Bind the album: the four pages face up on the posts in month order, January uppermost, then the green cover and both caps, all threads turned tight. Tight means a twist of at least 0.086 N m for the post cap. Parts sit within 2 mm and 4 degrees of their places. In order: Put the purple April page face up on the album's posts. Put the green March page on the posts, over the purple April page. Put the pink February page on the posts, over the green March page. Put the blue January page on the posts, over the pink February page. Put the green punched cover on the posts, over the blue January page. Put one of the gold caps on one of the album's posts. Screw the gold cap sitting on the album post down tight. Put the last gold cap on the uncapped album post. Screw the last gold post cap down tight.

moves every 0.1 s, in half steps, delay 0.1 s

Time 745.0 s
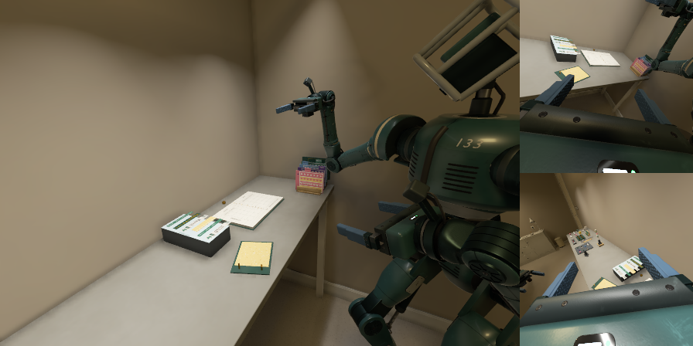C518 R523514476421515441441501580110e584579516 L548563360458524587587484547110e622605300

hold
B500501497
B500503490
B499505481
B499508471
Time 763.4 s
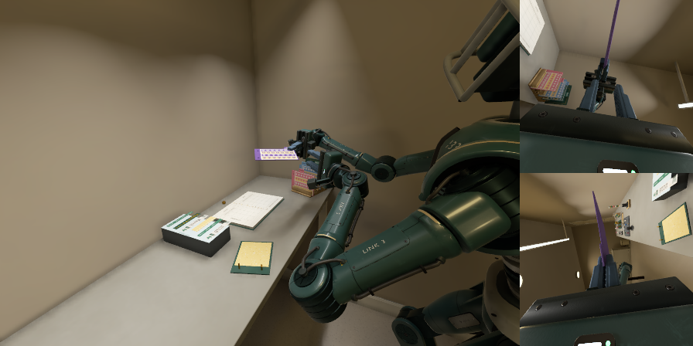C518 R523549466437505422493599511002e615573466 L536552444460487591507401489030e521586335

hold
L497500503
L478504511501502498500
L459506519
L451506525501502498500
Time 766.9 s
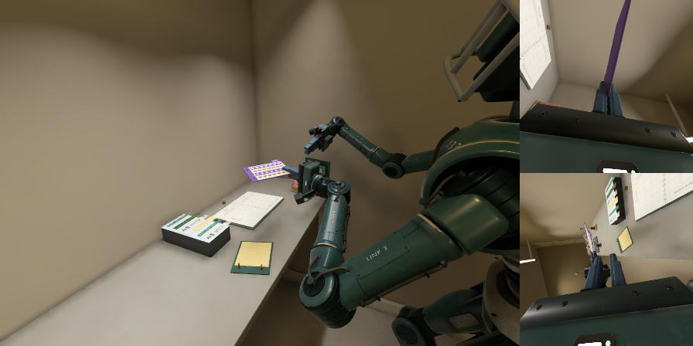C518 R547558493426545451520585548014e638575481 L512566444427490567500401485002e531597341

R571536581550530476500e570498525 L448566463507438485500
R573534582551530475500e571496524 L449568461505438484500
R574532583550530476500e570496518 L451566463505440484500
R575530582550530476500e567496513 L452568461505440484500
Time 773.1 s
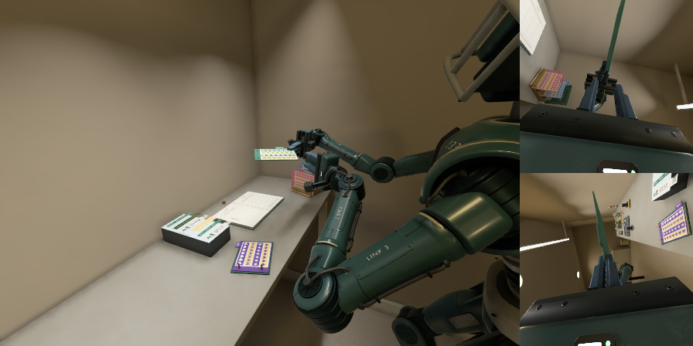C518 R523549466437505422494599512002e613573464 L534554444461487591505401488030e523588332

L469498529
R500500500 L462496534
L464496532
L465494528
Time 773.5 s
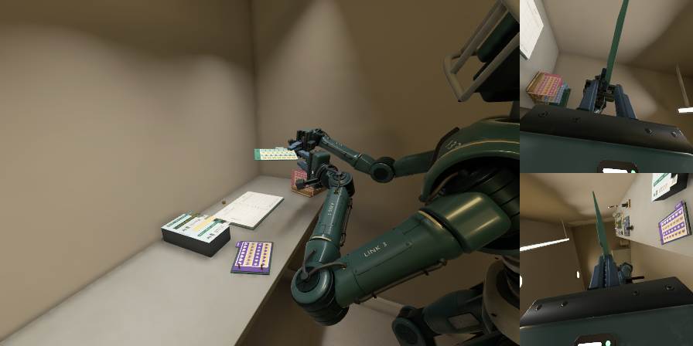C518 R523549466437505422494599512002e613573464 L527553450461487591505401488030e522586335

L470494525
L482496513
hold
hold
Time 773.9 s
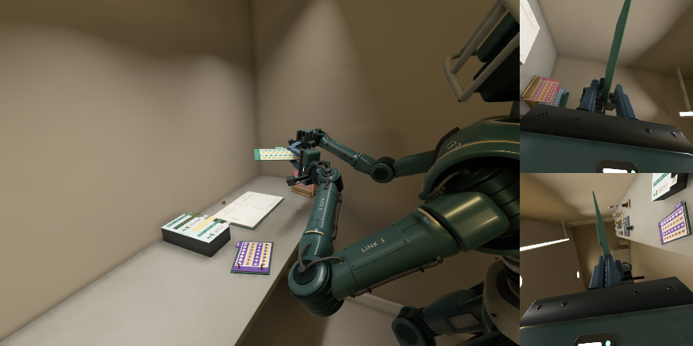C518 R523549465437505422494599512002e613573464 L523553453461487591505401488030e521585337

L500502500500500500470
hold
hold
hold
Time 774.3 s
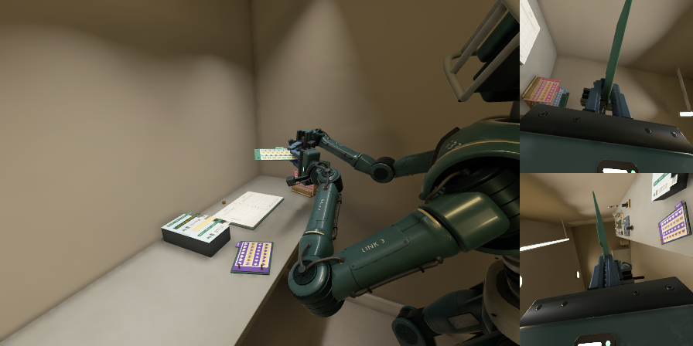C518 R523549466437505422494599512002e613573464 L523553453461487591505401488010e521585337

hold
hold
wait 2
R500500500499500502520
hold
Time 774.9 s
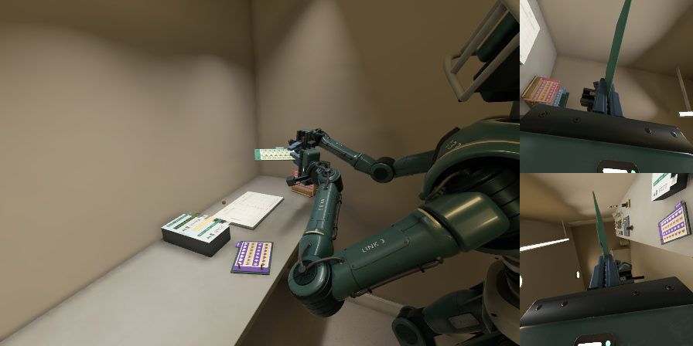C518 R523549466437505422493599511002e613573464 L523553453461487591506401488002e521585337

hold
hold
hold
hold
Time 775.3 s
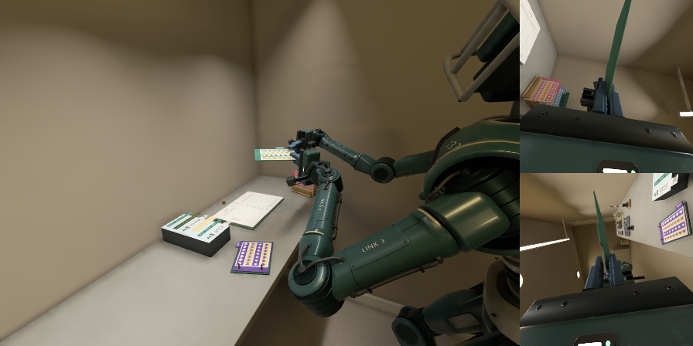C518 R523549466437504422493599511022e613574464 L523553453461487591505401488002e521585337

hold
hold
R508498512
R526498531
R541502551505502497492 L499504492500496500500
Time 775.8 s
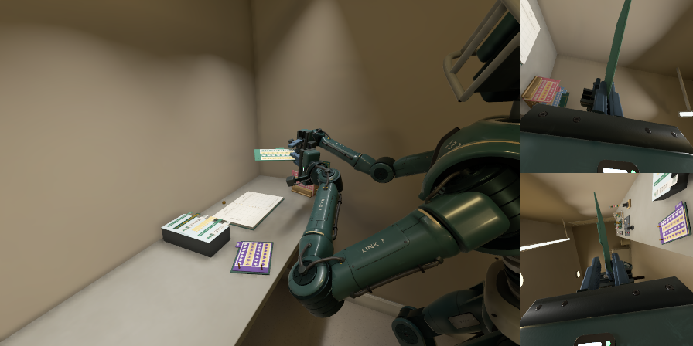C518 R526549468437504422493599511022e614573466 L523553453461487591505401488002e521585337

R546512561513508493500 L496514479501488498500
R546522561527516489500 L483528471502476494500
R546536558539524483500e549520529 L467542471505462491500e532544508
R544544556546528478500 L454554471504452488500e542550521
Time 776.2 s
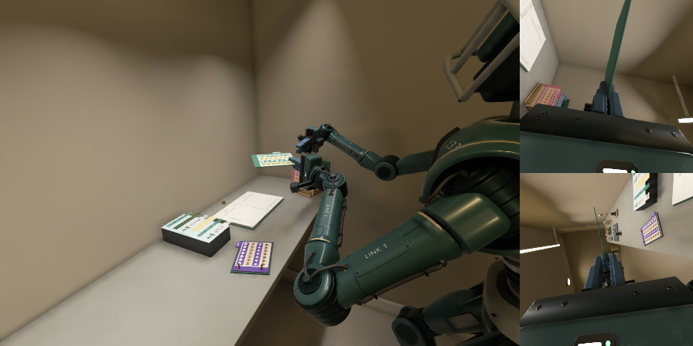C518 R536554481430524433504595530014e623575473 L519558448446487583504401487002e525591336

R544546556550530476500 L450564467506444487500e553554530
R546546558550530476500 L446568464507440485500e555552537
R547546559550532476500 L446570462507438485500e554544541
R548544562550532476500 L446570462505438484500
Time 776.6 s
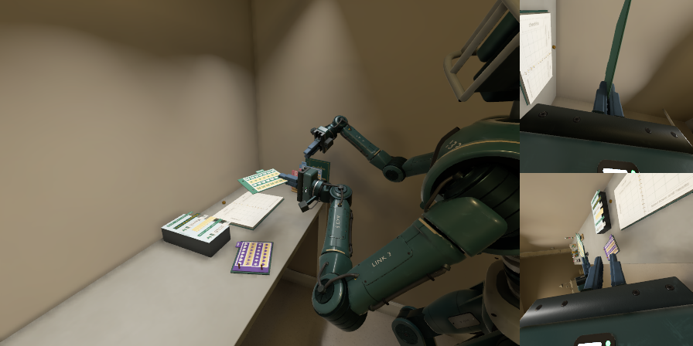C518 R545564494425556465530576558014e636579478 L508573440415491553500401483002e537602343

R548540562552530477500 L449570461505440484500
R551540561552530477500 L453570459507440485500
R552540563550530476500 L451572458507438485500
R551536561549530478500 L455568461507442485500
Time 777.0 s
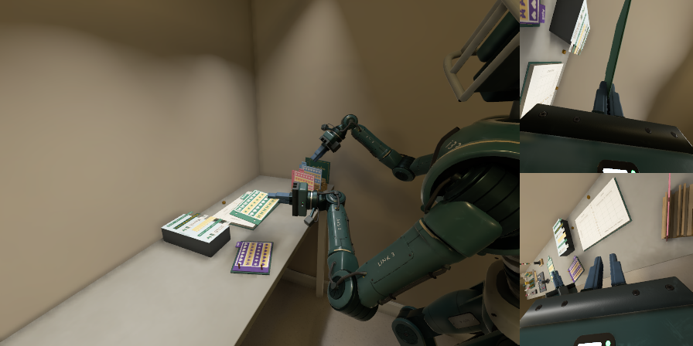C518 R556572507434574507556543571014e647579482 L498587431401500510498403477002e547606354

R550534559549530478500e536506506 L462564464504448485500
R541536551541524481500 L473562473503460490500
R528542545531520484500 L482566481503472493500
R513552538522514489500 L489566488502482494500
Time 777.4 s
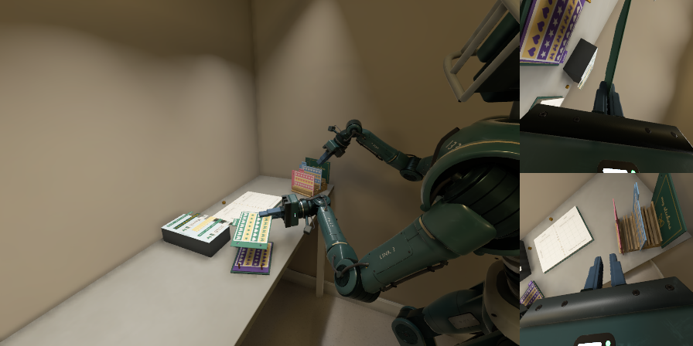C518 R565581518449576541573513567014e654581483 L492601425403507479499404474002e552606363

R498558532512508494500 L494558495
R490554522 L498540499
R489538514501500498500 L500522500
R493522505 L500510500
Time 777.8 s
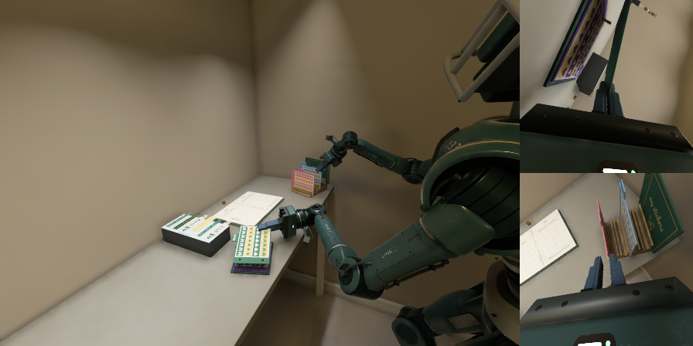C518 R564591524453575547576507565014e655584481 L491610424403509476498404473002e554607364

hold
R500502500
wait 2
R492514509 L500504500499502502500
R483528517 L498510499499504502500e493500489
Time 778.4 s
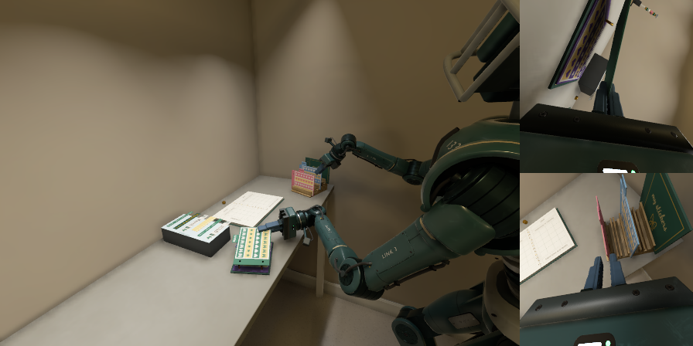C518 R563592524453574547576507565014e655584481 L491611424403509476498404473002e554607363

R479534519 L497514500499504502500
R479532519 L499510502
R482530519 L502508501503502500500
R485526516500500500486 L501506498504500498500
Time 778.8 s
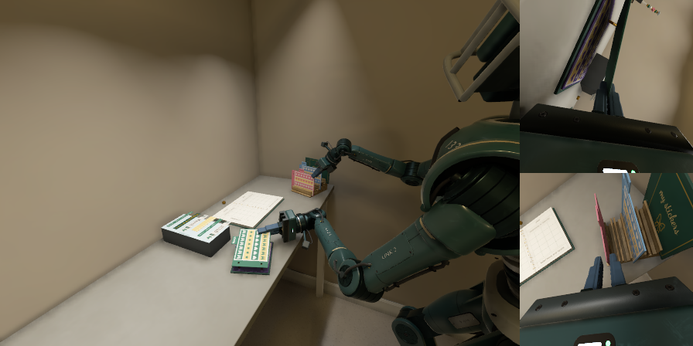C518 R559600528453575547576507565014e651585480 L491613424403508478498404474002e554607362

R491514508 L500504497506500499500
R497504503 L500500497506500499500
hold
L500500500503500500500
